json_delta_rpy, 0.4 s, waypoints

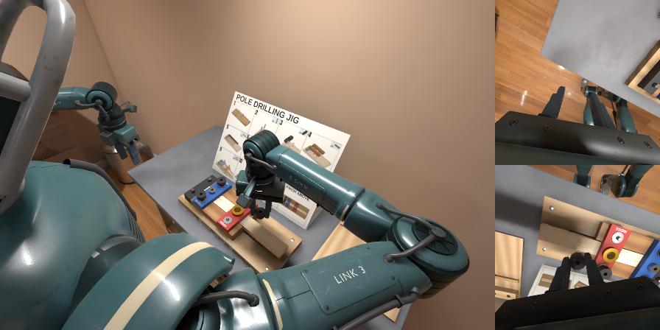R 384 -153 116, 0 0 -100, -27 96 0, 27. L 364 305 142, -1 0 -100, 1 -100 0, 47. Base. Camera 35 -318 618, 65 37 -66, 48 -88 -2

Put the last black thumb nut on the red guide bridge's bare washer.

{"right": {"position": {"x": -18.0, "y": 40.3, "z": 6.9}, "rotation": {"roll": -0.1, "pitch": -0.1, "yaw": 10.8}, "grip": 0.00}, "left": {"position": {"x": 0.3, "y": 0.2, "z": 1.2}, "rotation": {"roll": 0.1, "pitch": -0.1, "yaw": 0.0}}, "base": {"forward": 0.0, "left": -0.1, "turn_left": 0.0}}
